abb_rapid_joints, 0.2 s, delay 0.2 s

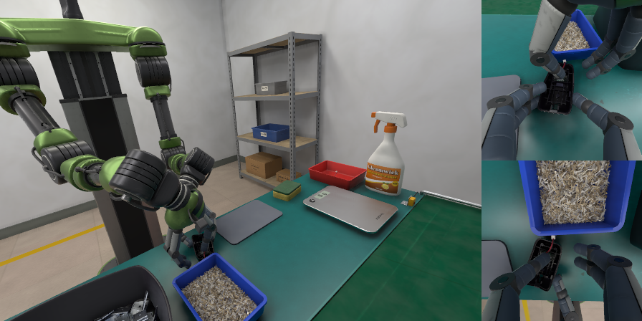R joints -18 45 54 39 -89 105, 678 51 31, 0 1 -100, 10 -99 -1, 35, tips 0 -26 145, 12 26 147, -12 26 147. L joints -5 5 103 48 -72 64, 634 80 24, 73 -16 -67, -21 -98 0, 38, tips 0 22 143, 12 -31 147, -12 -35 147. Torso joints 494. Camera 1085 -80 390, -77 55 -33, 60 79 -9
T_ROB_R: MoveAbsJ [-18.2,44.8,54.4,39.4,-88.9,105.0], vmax, fine, tool0;
T_ROB_R: g_MoveTo 35.1;
T_ROB_R: Set_thumb [0.0,-26.2,145.0];
T_ROB_R: Set_index [11.5,26.2,146.8];
T_ROB_R: Set_middle [-11.5,25.8,146.7];
T_ROB_L: MoveAbsJ [-5.2,4.7,103.0,47.9,-71.8,64.4], vmax, fine, tool0;
T_ROB_L: g_MoveTo 37.9;
T_ROB_L: Set_thumb [0.0,21.9,142.7];
T_ROB_L: Set_index [11.5,-31.0,146.8];
T_ROB_L: Set_middle [-11.5,-35.3,147.3];
Set_torso [494.3];

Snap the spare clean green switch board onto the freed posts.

T_ROB_R: MoveAbsJ [-18.2,45.0,52.7,39.1,-87.9,104.2], vmax, fine, tool0;
T_ROB_R: g_MoveTo 36.2;
T_ROB_R: Set_thumb [0.0,-27.4,145.6];
T_ROB_R: Set_index [11.5,26.3,146.8];
T_ROB_R: Set_middle [-11.5,26.2,146.3];
T_ROB_L: MoveAbsJ [-5.1,5.0,102.5,48.3,-72.0,64.4], vmax, fine, tool0;
T_ROB_L: g_MoveTo 22.7;
T_ROB_L: Set_thumb [0.0,10.2,138.4];
T_ROB_L: Set_index [11.5,-19.9,144.6];
T_ROB_L: Set_middle [-11.5,-21.1,145.0];
